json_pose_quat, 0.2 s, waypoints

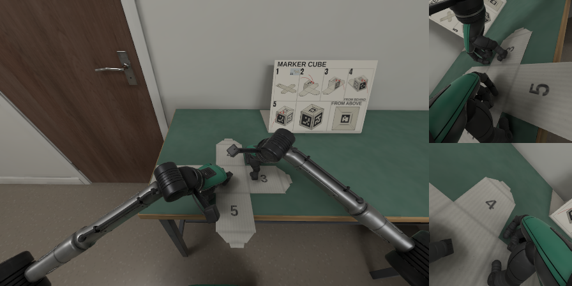R 500 -127 799, -12 -1 -99, 99 7 -12, 27, tips 17 18 107, 16 77 107, 6 43 74, -10 40 66, -21 39 60. L 416 -11 799, 8 -9 -99, -69 71 -12, 27, tips 16 -17 106, 16 -76 108, 6 -44 74, -10 -41 66, -21 -39 60. Base. Head 0 34. Camera 161 0 1258, 72 0 -69, 0 -100 0
{"right": {"position": [0.500, -0.127, 0.799], "rotation": [0.038, -0.680, -0.731, 0.044], "gripper": 0.027, "thumb": [0.017, 0.018, 0.107], "index": [0.016, 0.077, 0.107], "middle": [0.006, 0.043, 0.074], "ring": [-0.010, 0.040, 0.066], "little": [-0.021, 0.039, 0.060]}, "left": {"position": [0.416, -0.011, 0.799], "rotation": [0.021, -0.377, 0.924, -0.056], "gripper": 0.027, "thumb": [0.016, -0.017, 0.106], "index": [0.016, -0.076, 0.108], "middle": [0.006, -0.044, 0.074], "ring": [-0.010, -0.041, 0.066], "little": [-0.021, -0.039, 0.060]}, "base": [0.000, 0.000, 0.000], "head": [0.001, 0.592]}

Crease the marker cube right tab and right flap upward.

{"right": {"position": [0.496, -0.122, 0.797], "rotation": [0.039, -0.680, -0.731, 0.046], "gripper": 0.028, "thumb": [0.017, 0.017, 0.107], "index": [0.016, 0.077, 0.108], "ring": [-0.010, 0.041, 0.066]}, "left": {"position": [0.421, -0.017, 0.796], "rotation": [0.021, -0.380, 0.923, -0.056], "gripper": 0.028, "thumb": [0.016, -0.017, 0.107]}, "head": [0.003, 0.592]}
